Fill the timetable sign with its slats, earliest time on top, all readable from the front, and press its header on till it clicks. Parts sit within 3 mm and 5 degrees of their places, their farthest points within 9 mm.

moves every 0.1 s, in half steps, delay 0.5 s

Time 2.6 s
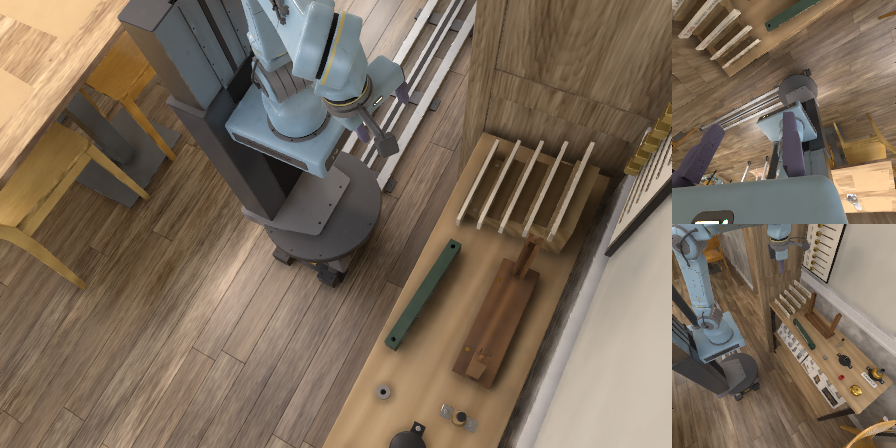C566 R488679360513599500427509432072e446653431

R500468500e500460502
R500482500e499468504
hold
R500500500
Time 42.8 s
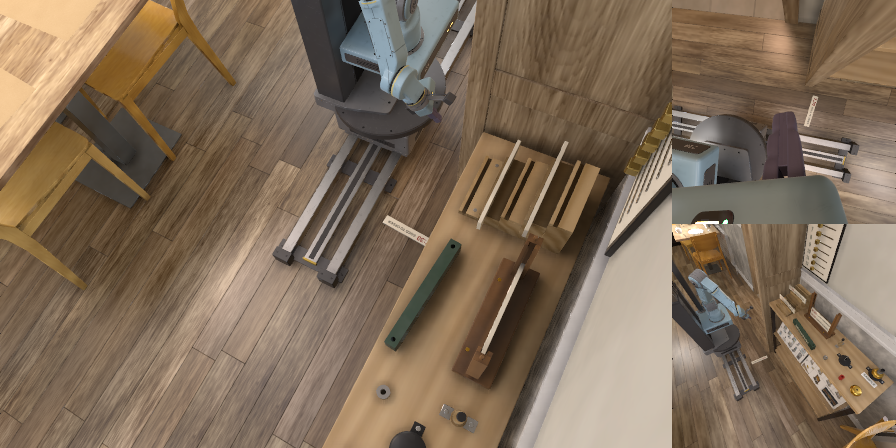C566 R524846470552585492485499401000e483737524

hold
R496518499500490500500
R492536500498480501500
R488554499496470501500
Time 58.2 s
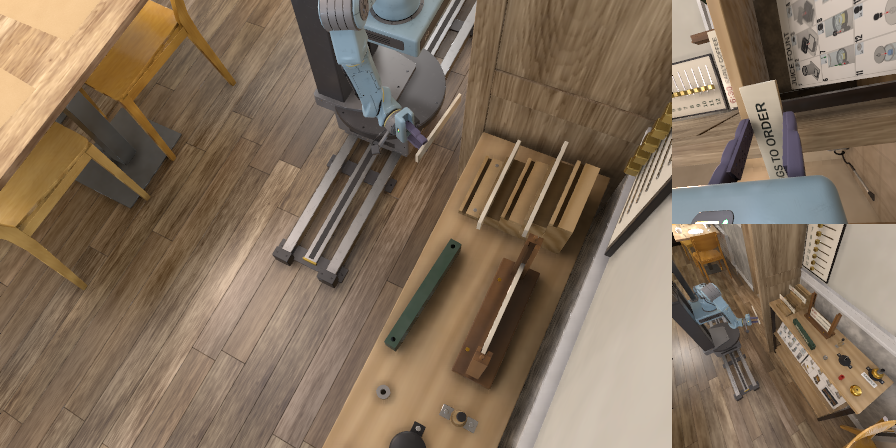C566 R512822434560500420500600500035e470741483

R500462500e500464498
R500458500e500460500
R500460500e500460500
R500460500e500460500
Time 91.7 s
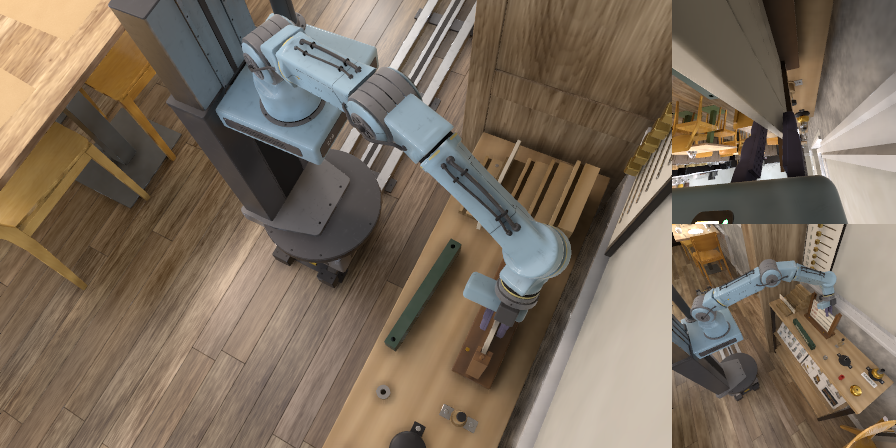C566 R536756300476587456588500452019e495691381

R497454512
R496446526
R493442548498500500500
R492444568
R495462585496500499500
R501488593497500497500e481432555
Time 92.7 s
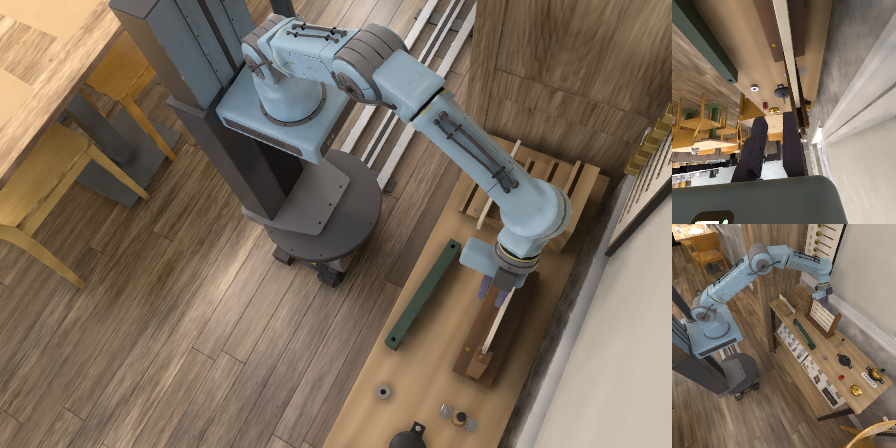C566 R535740313476586455588499452019e491676389

R516546588497502497500
R516546588
R515546586499500498500
R515546586499500498500
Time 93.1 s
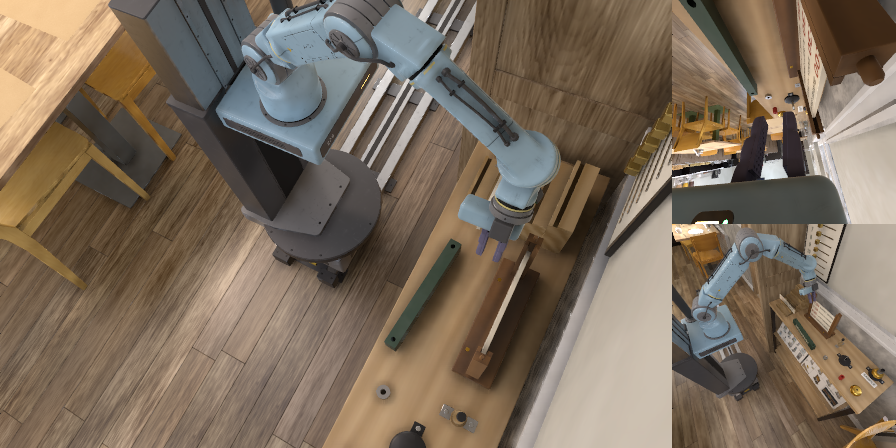C566 R537744333478585453588497452019e489664401

R514542579498500500500e522504530
R513534567498500500500e519504523
R509526549e516504520
R505516532498500500500e511504513
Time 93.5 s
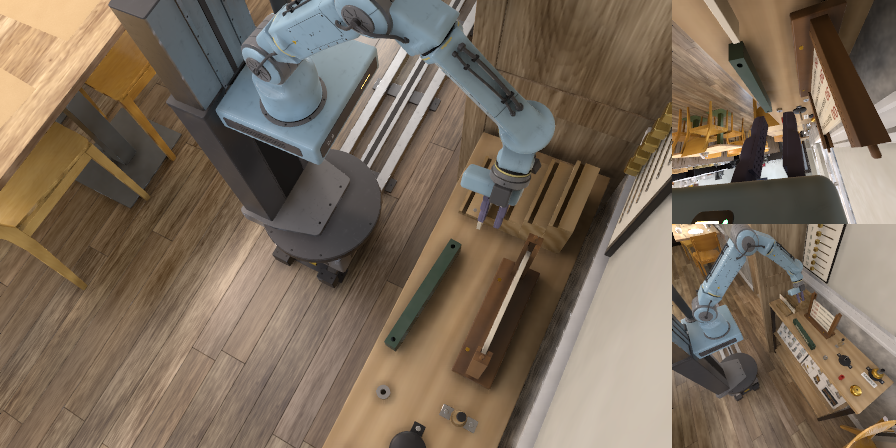C566 R540754352479585451587494452019e493662410

R503508515e505502505
hold
hold
hold
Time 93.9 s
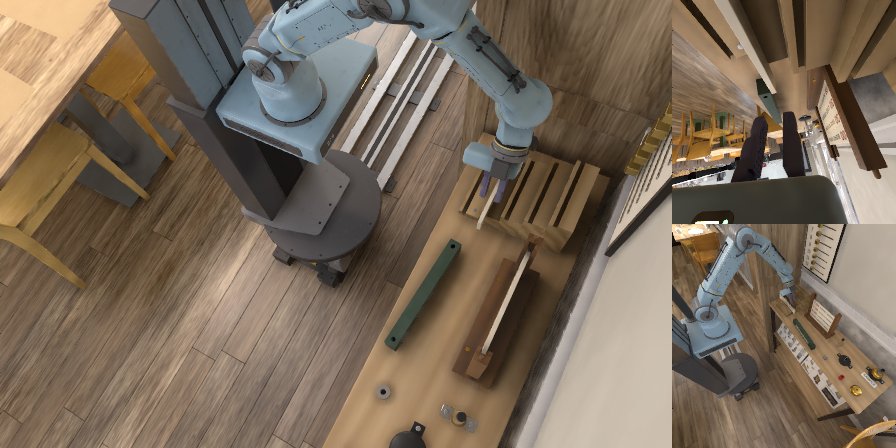C566 R543762369480584450587492452019e498662417

hold
R500500500
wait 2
R500512500
R502524500
R502538499
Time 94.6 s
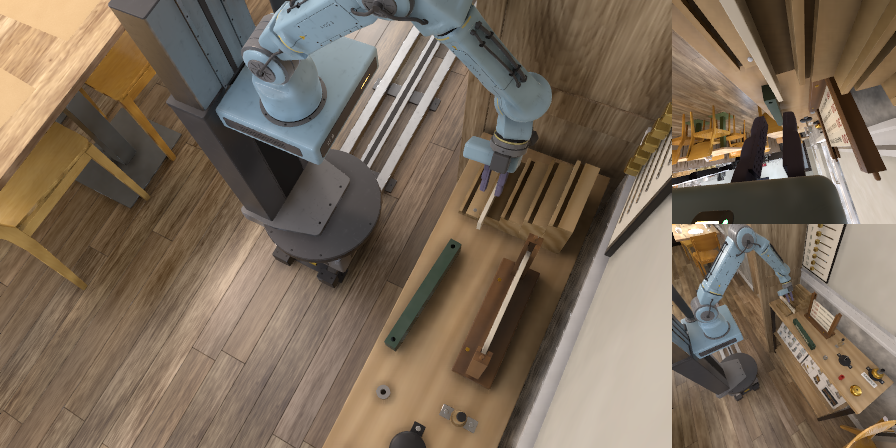C566 R544764372480584449587492452019e500663419

R502544499
R502546499
R502542500
R495532503
R491520504
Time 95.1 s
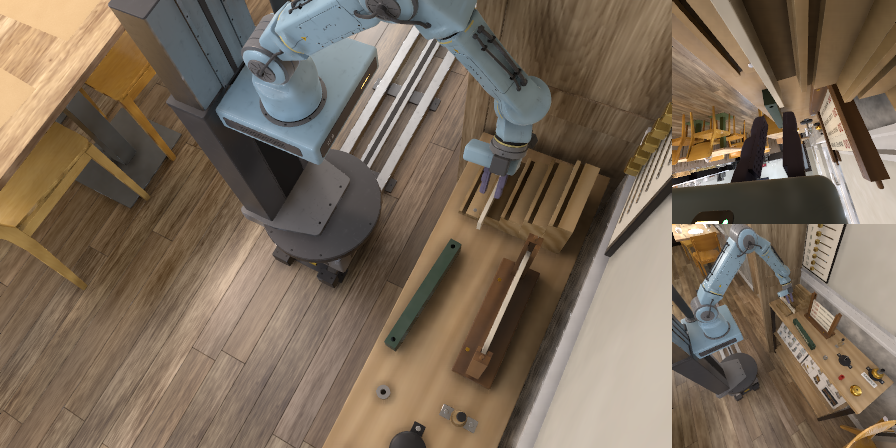C566 R544767372480584449587492452019e501664418

R493510504
hold
hold
R500498500502500500481
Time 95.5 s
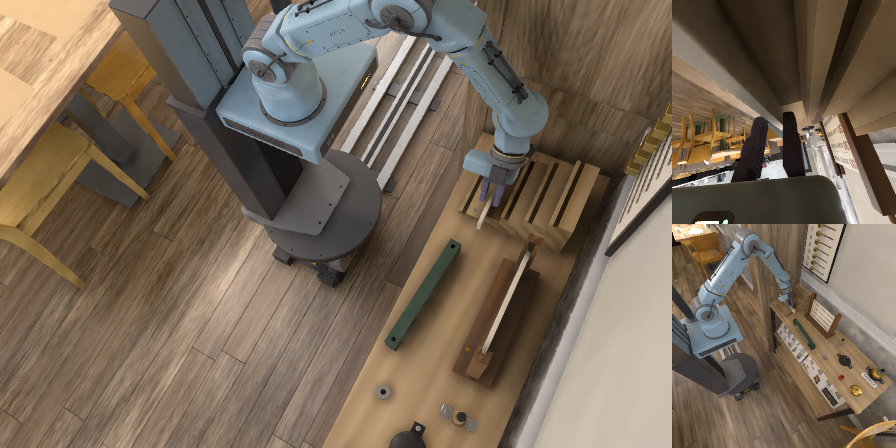C566 R544777371480584449587492452019e506670417

hold
hold
hold
hold
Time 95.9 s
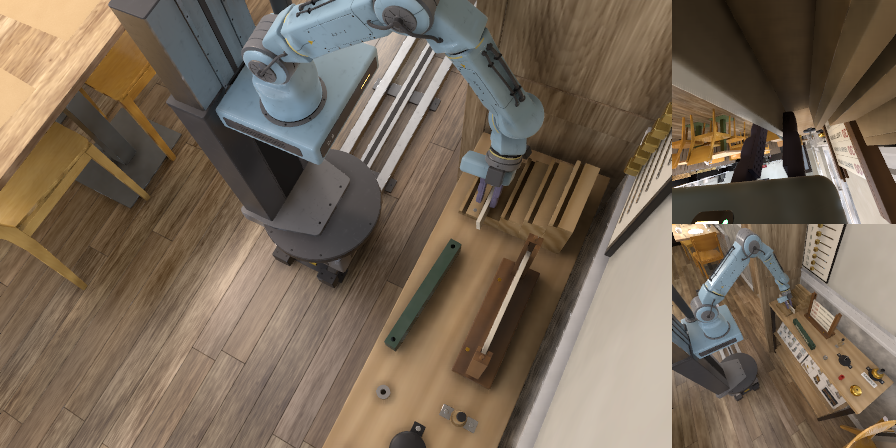C566 R543779372480584449587492452019e507671417

hold
hold
hold
R500486498
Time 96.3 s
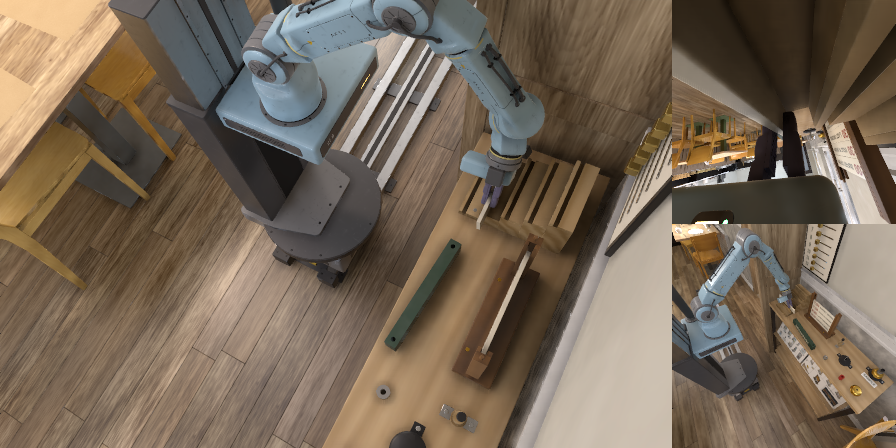C566 R543779372480584449588492452007e507671417

R499472496
R496464483
R494462466
R490456446502500500500
R487450431504500501500
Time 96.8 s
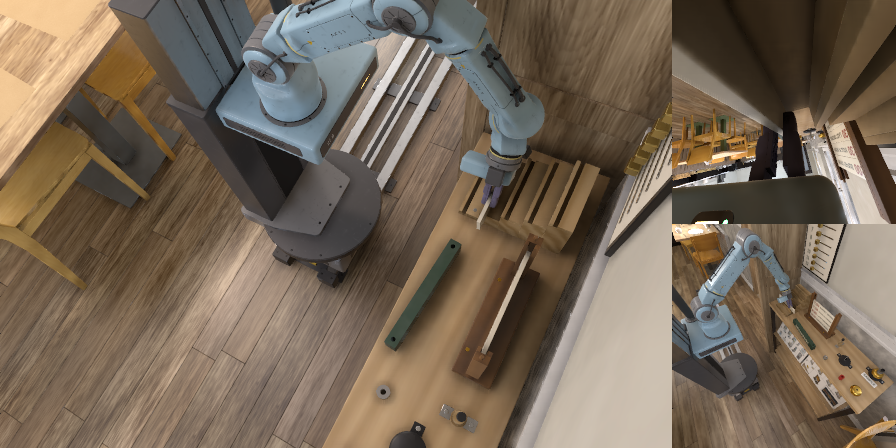C566 R543778372480584450588492452007e507671417

R486446421504500501500
R486446419504500501500
R486444419504500501500e464494459
R485444416504500501500
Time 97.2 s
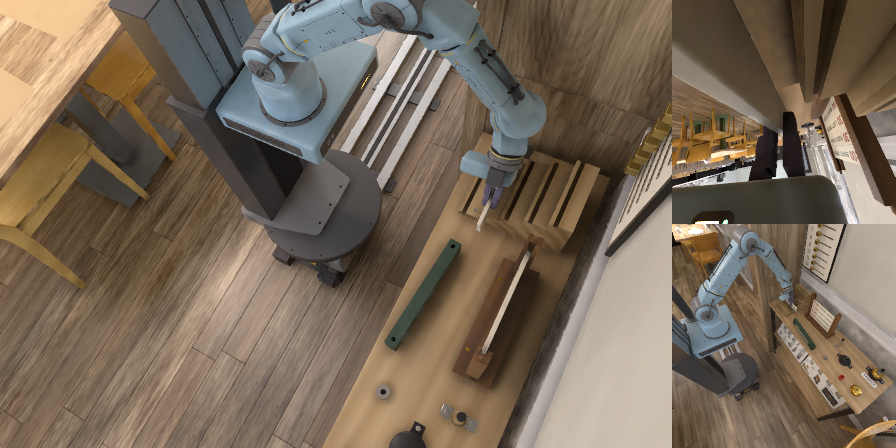C566 R542770367480584450588492452007e503667416

R483444416504500501500
R484446418504500501500
R485444416
R485444416504500501500
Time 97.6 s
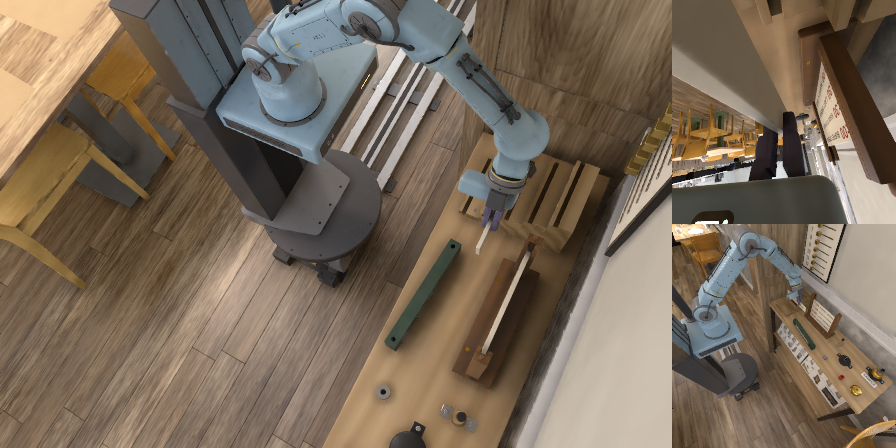C566 R539759350479585453587495452007e496664409

R486446419
R486446419504498501500
R485450425
R488458436502500500500
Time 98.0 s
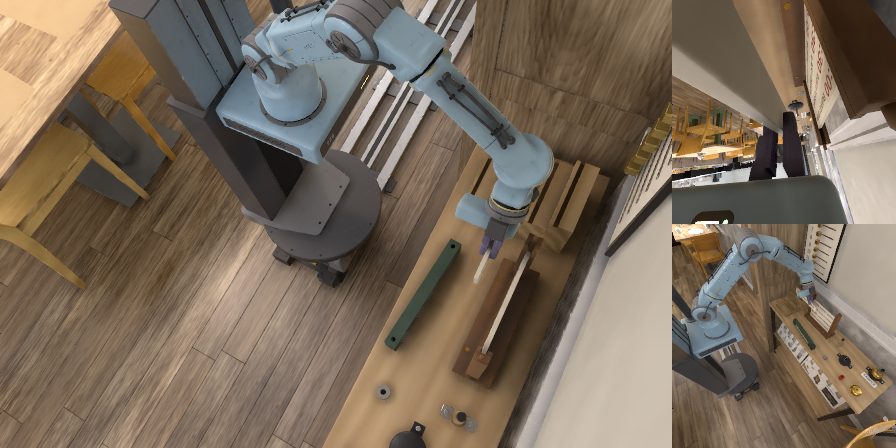C566 R535746331478587455587497452007e489665400

R492470453
R495480470502500500500
R495490486
R499498496
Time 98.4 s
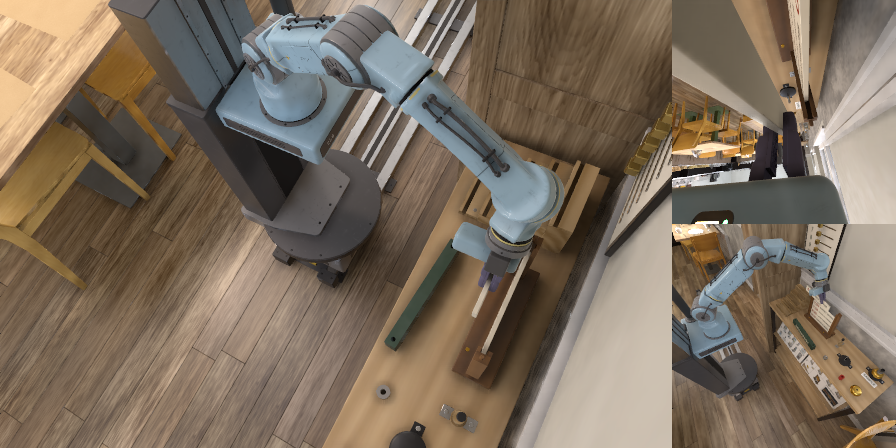C566 R532734313478588458588499452007e487669392

hold
hold
hold
hold
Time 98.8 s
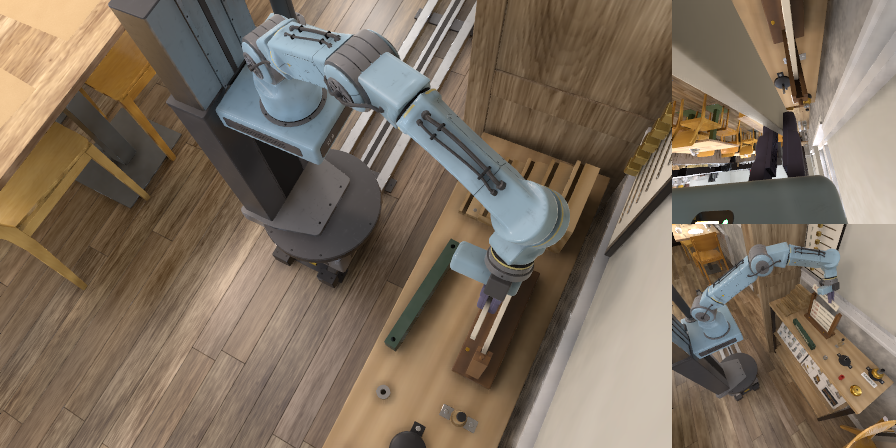C566 R530728304478589459588500452007e488676387

hold
R512506493
R524514487500500502500
R528526486
R521532488
R512532493
R505530497
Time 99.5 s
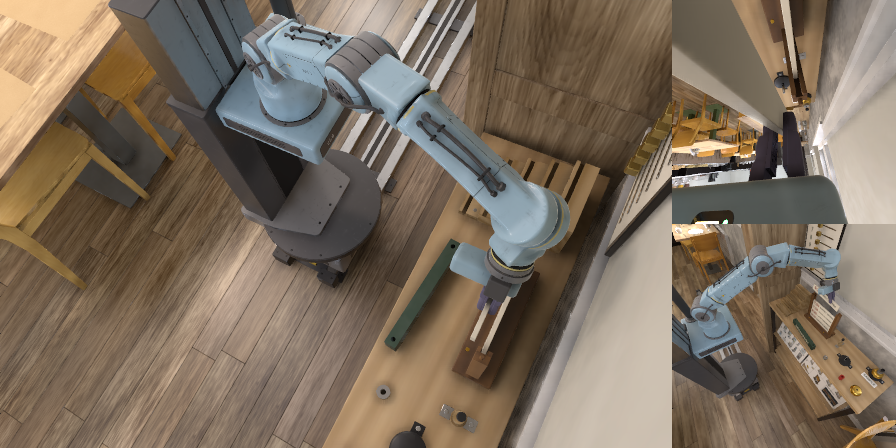C566 R530728304478589459588500452007e488676386

R499520498
R496514493
R497514495493500504500
R500518500486500507500
